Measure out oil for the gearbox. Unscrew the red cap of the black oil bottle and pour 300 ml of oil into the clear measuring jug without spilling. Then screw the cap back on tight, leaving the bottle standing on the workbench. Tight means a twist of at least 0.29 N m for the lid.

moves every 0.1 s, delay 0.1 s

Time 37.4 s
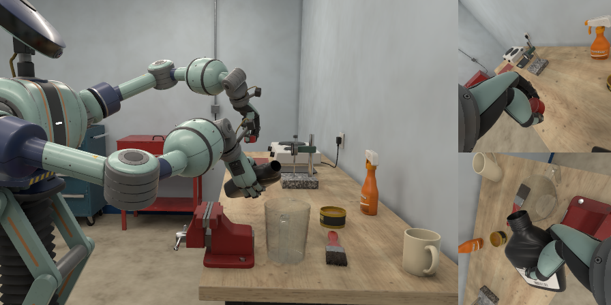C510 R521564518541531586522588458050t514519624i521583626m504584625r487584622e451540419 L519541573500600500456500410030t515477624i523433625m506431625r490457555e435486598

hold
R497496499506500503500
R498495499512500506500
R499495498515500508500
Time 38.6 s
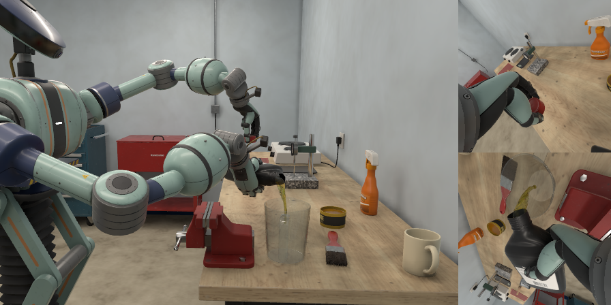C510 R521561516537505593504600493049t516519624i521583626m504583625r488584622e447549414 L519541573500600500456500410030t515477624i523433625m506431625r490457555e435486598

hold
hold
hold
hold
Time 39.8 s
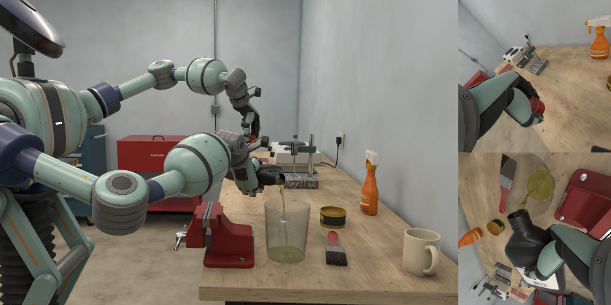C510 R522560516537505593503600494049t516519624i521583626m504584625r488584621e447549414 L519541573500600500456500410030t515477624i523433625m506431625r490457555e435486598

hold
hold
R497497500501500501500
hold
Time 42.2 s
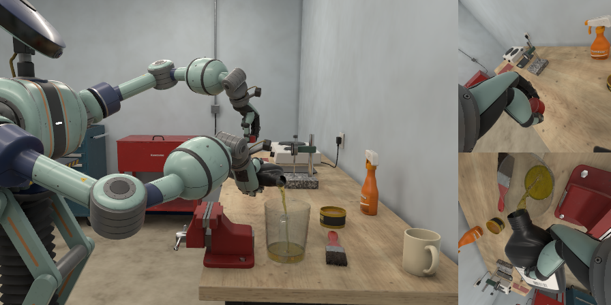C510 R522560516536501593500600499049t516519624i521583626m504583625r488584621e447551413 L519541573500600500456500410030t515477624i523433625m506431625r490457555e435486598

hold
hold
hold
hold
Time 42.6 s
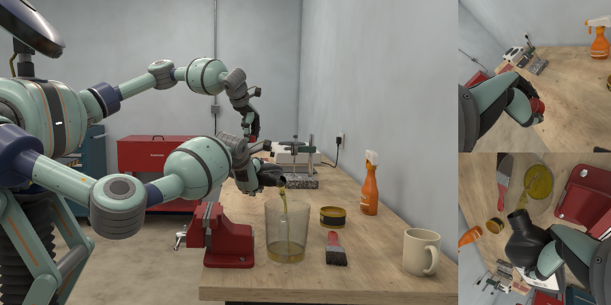C510 R522560516536501593500600499049t517519624i521583626m504583625r488583621e447551413 L519541573500600500456500410030t515477624i523433625m506431625r490457555e435486598

hold
hold
hold
hold
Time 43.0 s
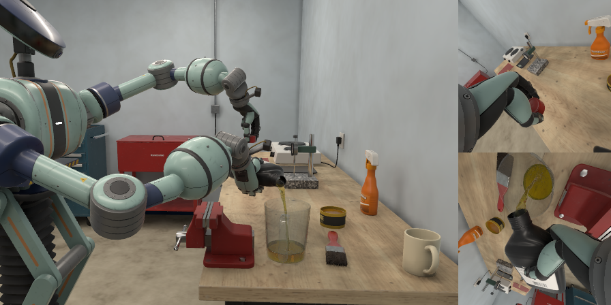C510 R522560516536501593500600499049t517519624i521583626m504583625r488583621e447551413 L519541573500600500456500410030t515477624i523433625m506431625r490457555e435486598

hold
hold
hold
hold
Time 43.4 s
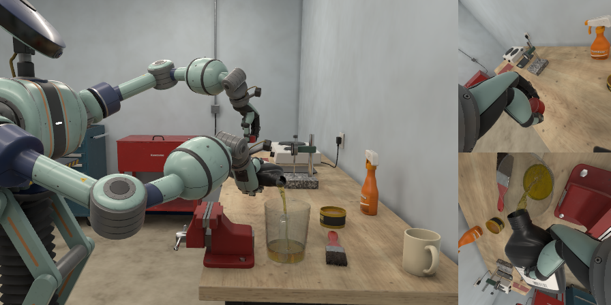C510 R522560516536501593500600499049t517519624i521583626m504583625r488583621e447551413 L519541573500600500456500410030t515477624i523433625m506431625r490457555e435486598

hold
hold
hold
hold
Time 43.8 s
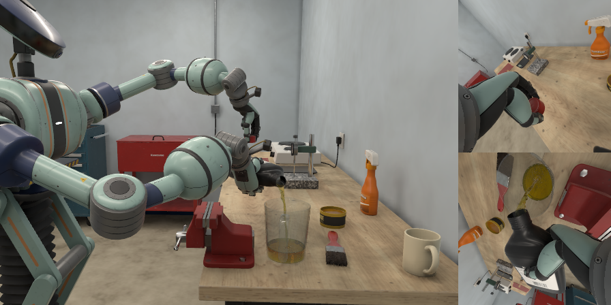C510 R522560516536501593500600499049t517519624i521583626m504583625r488583621e447551413 L519541573500600500456500410030t515477624i523433625m506431625r490457555e435486598

hold
hold
hold
hold
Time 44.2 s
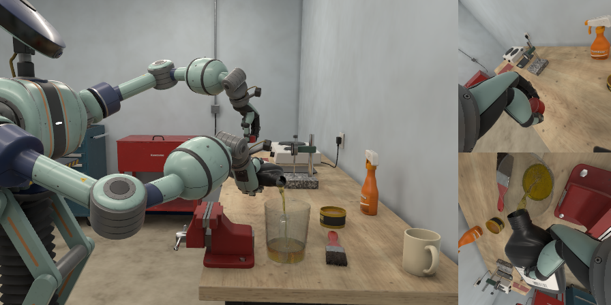C510 R522560516536501593500600499049t517519624i521583626m504583625r488583621e447551413 L519541573500600500456500410030t515477624i523433625m506431625r490457555e435486598

R498498500499500499500
R497499502495500497500
R495500504489500494500
R494500505486500493500
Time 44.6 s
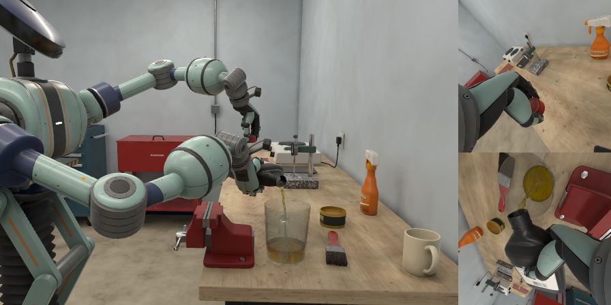C510 R522560516536505593503600494049t517519624i521583626m504583625r488583621e448549414 L519541573500600500456500410030t515477624i523433625m506431625r490457555e435486598

R495499505486501493500
R495500504486500492500
R496501502486500492500
R497501501486500493500t503541485i500480497m500479496
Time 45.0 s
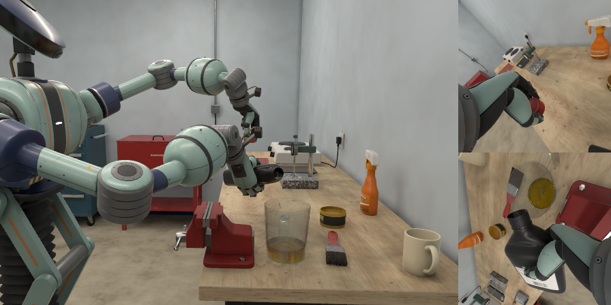C510 R521562518538520590515595473049t516519624i521583626m504583625r488583621e450543417 L519541574500600500456500410030t515477624i523433625m506431625r490457555e435486598

R497501501487500494500
R497500501492500496500
hold
hold
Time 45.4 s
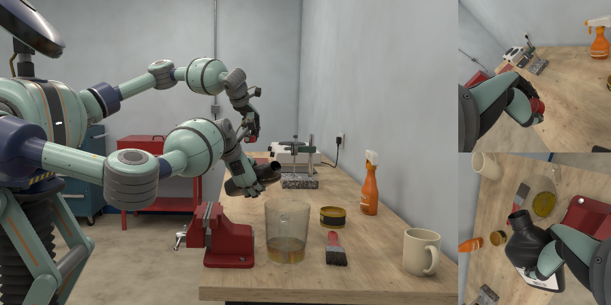C510 R521563518540531586522588458049t516519624i521583626m504583626r488584621e451539419 L519541574500600500456500410030t515477624i523433625m506431625r490457555e435486598

hold
hold
hold
hold
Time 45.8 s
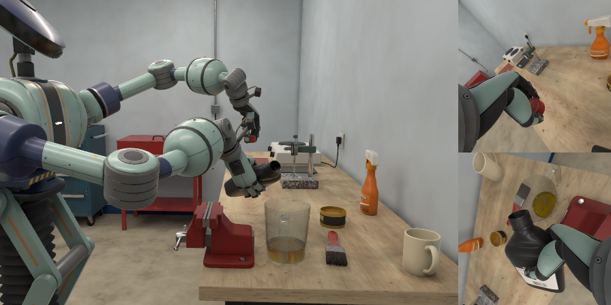C510 R520563518540531586522588458049t516519624i521583626m504583626r488584621e451539419 L519540573500600500456500410030t515477624i523433625m506431625r490457555e435486598

hold
hold
hold
R498497499506500503500
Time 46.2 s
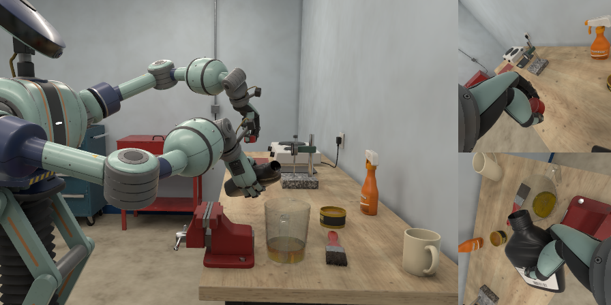C510 R520563518540531586522588458049t516519624i521583626m504583626r488584621e451539419 L519541573500600500456500410030t515477624i523433625m506431625r490457555e435486598

R498495499512500506500
R498495498515500508500
R499495497515500508500
R499495496514500507500
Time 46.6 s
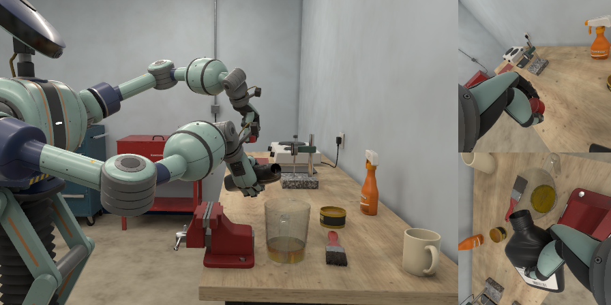C510 R521562518538520590514595473049t516519624i521583626m504583626r488584621e450544416 L519541573500600500456500410030t515477624i523433625m506431625r490457555e435486598

R500495496514500507500
R500495495515500507500
R500496495514500507500
R499496496511500506500
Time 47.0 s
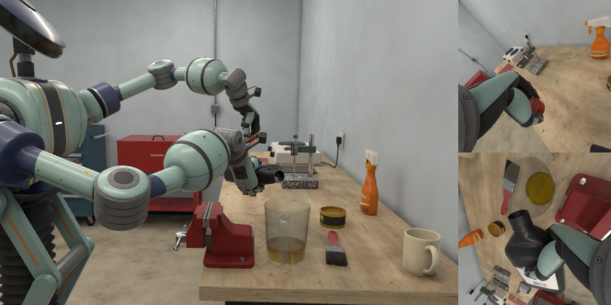C510 R522560516537505593503600493049t516519624i521583626m504583626r488584621e447549413 L519541574500600500456500410030t515477624i523433625m506431625r490457555e435486598

R498496498507500503500
R497497500503500501500
hold
hold
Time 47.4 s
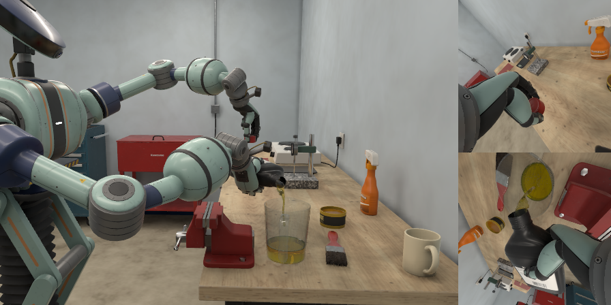C510 R522560515537499593499600502049t517519624i521583626m504583626r488583621e446551413 L519541573500600500456500410030t515477624i523433625m506431625r490457555e435486598

hold
hold
R498498500499500500500
R497499502494500497500
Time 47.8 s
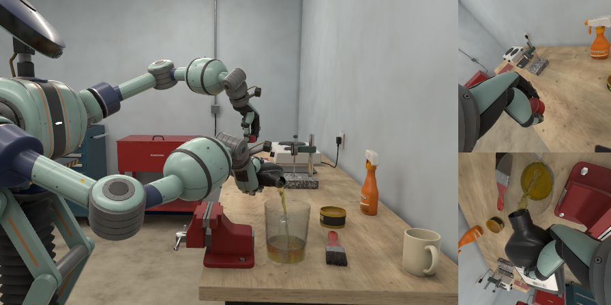C510 R522559516537499593499600501049t517519624i521583626m504583626r488583621e446551413 L519540573500600500456500410030t515477624i523433625m506431625r490457555e435486598

R495501504488500494500
R494502506485500492500
R495501506485500492500
R495501504485500492500
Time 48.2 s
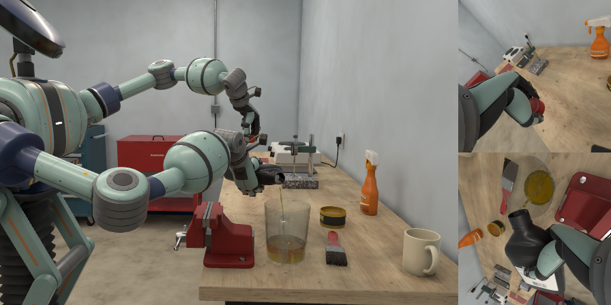C510 R521561517537512592508598484049t517519624i521583626m504583626r488583621e449545415 L519540573500600500456500410030t515477624i523433625m506431625r490457555e435486598

R496500502485500492500
R497501501485500492500
R497501501487500493500
R497500501492500496500
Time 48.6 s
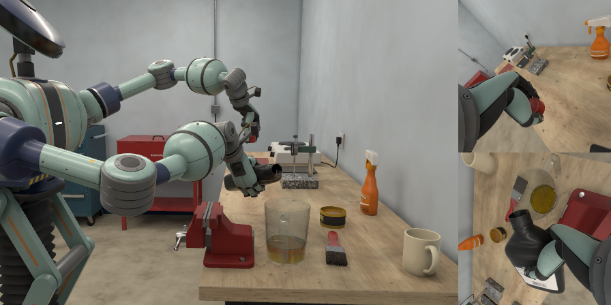C510 R521563518539527588520591463049t516519624i521583626m504583626r488583621e451540418 L519540573500600500456500410030t515477624i523433625m506431625r490457555e435486598

R497498500497500499500
hold
hold
hold
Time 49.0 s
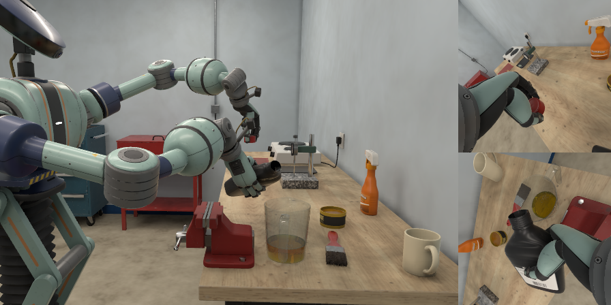C510 R520563518540531586522588458049t516519624i521583626m504583626r488583621e451539419 L519541573500600500456500410030t515477624i523433625m506431625r490457555e435486598

hold
hold
hold
hold
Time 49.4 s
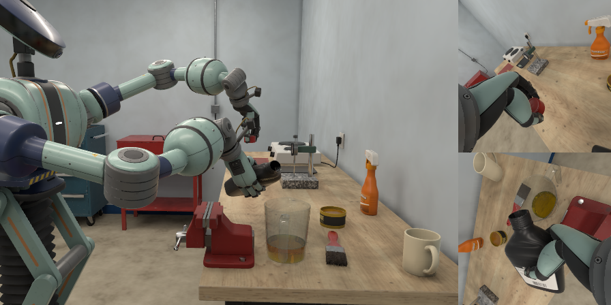C510 R520563518540531586522588458049t516519624i521583626m504583626r488583621e451539419 L519541573500600500456500410030t515477624i523433625m506431625r490457555e435486598

hold
R497498503496500498500
R496498507491499495500
R496497511488498493500
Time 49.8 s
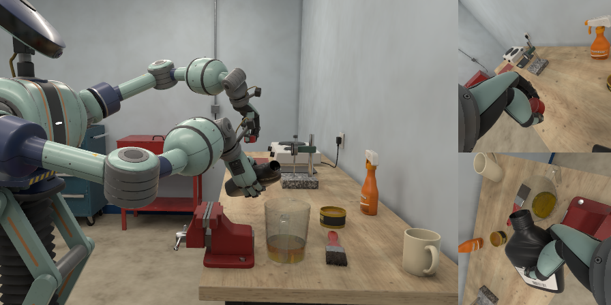C510 R520563519541534585524586454049t516519624i521583626m504583626r488583621e452537421 L519540573500600500456500410030t515477624i523433625m506431625r490457555e435486598

R496497512485498491500
R495497513484498491500
R495497513484498491500
R495498513485498491500
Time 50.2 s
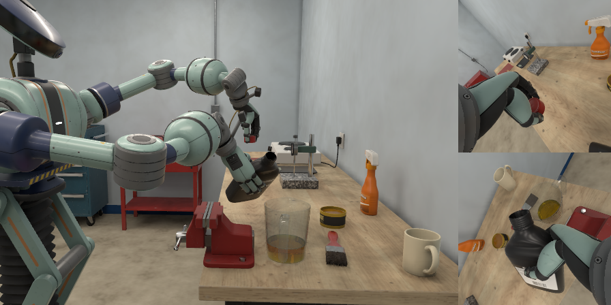C510 R520563524543547577536570438049t516519624i521583626m504583626r488583621e454531430 L519541574500600500456500410030t515477624i523433625m506431625r490457555e435486598

R495500514485498490500
R495503513485498491500
R495503514484497491500
R495505514485497490500
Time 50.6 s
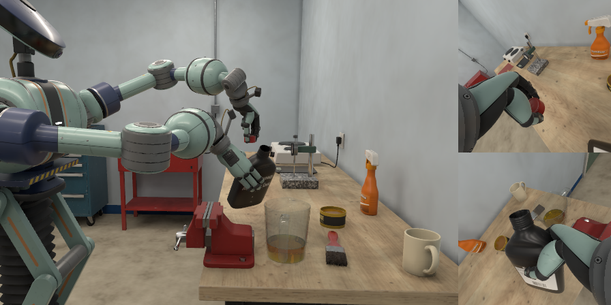C510 R519565529548557567546548426049t516519624i521583626m504583626r488583621e454526441 L519541573500600500456500410030t515477624i523433625m506431625r490457555e435486598

R495505515485497489500
R495507515485498490500
R494508515485498490500 L497499498
R494510515485497490500e492513530 L494499488500496500500
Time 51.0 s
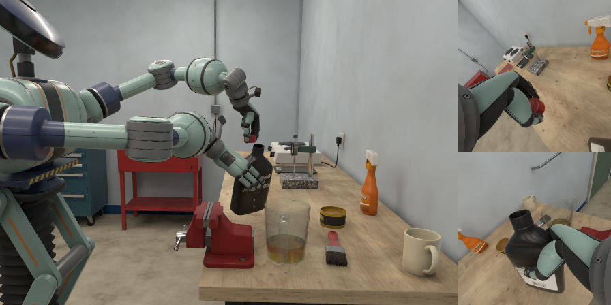C510 R518568535554563555555523420049t516519624i521583626m504583626r488583621e453525453 L519540573500600500456500410030t515477624i523433625m506431625r490457555e435486598

R495512514486497490500e491521528 L490499474500491500500
R496519508490499493500 L487498461500486500500
R497524503495500496500e492525514 L484499453500483500500
R497522500e494527509 L483498449500482500500
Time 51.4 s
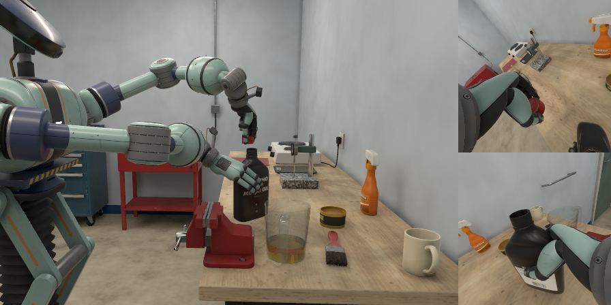C510 R517576540561566545559501419049t517519624i521583626m504582626r488583621e450532461 L515540562500600500470500405030t515477624i523433625m506431625r490457555e441485588

R497519499499500500500t501533490i500485498m501485497r500496500e494521505 L483499451500483500500e523497449
R498509499t500512498i500495499m500495499r500499500 L486501460500486500500e519498453
Rt500499500i500501500m500501500r500501500 L488502468500488500500e514498459
L491511481500492500500e512504469
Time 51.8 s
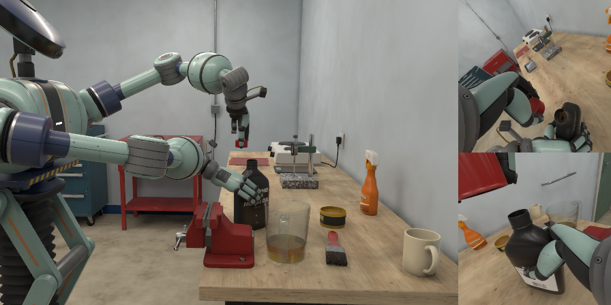C510 R517582540561566544559500419051t518517625i521583625m504583626r488583622e449537462 L510541542500600500492500400030t515477624i523433625m506431625r490457555e446481573

Ri500501500m500501500r500501500 L495515491e510508480
R498500500t500501500i500501500r500501500 L498512498e509511487
Rt500499499i500503500m500503500r500503500 L498505500
Rt499495499i500507500m500506500r500507500
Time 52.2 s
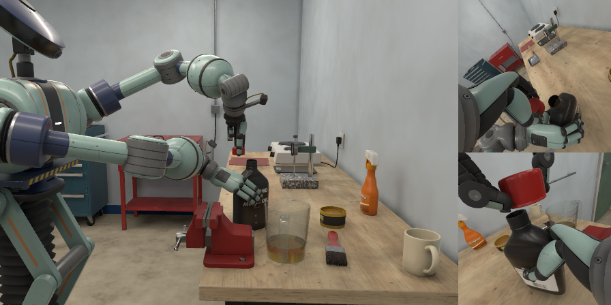C510 R517582540561566544559500419055t518514625i521585625m504585626r488584621e449537462 L509546538500600500497500400030t515477624i523433625m506431625r490457555e447481570

Rt498488499i500509500m500508499r500509500
Rt497489500i500505500m500505500r500506500
Rt498495500i500501500m500501500r500502500
Rt499501500i500498500m500498500r500499500
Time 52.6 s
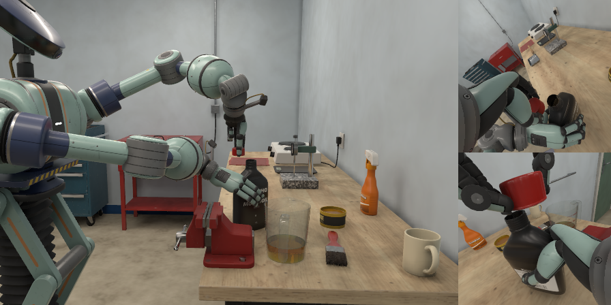C510 R517582540561566544559500419074t515503624i521593625m504592626r488593622e449537462 L508546538500600500497500400030t515477624i523433625m506431625r490457555e447481570

Ri500498500m500497500r500497500
Ri500497500m500497500r500497500
Ri500497500r500497500 Li498520493
R499499499i500497500m500498500r500498500
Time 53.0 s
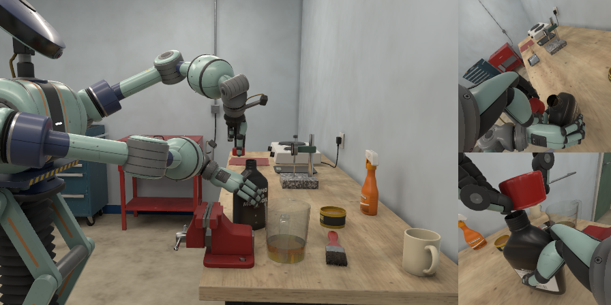C510 R517582540561566544559500419069t515505624i521590625m504589626r488590622e449537462 L509546538500600500497500400030t515477624i523433625m506431625r490457555e447481570

hold
hold
hold
L506500502
